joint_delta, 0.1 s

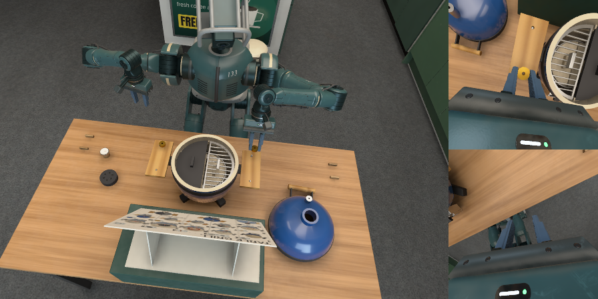R joints 129 80 -88 133 -56 113 -105, 255 -304 999, 1 0 -100, -26 -97 0, 38. L joints 113 50 -84 120 -88 95 -110, 430 175 1004, 42 -1 -91, -1 -100 1, 23. Torso joints 256. Base. Camera 1043 63 1879, -56 0 -83, -9 99 5

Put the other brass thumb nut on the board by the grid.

L486492494484483486486478 B500500500
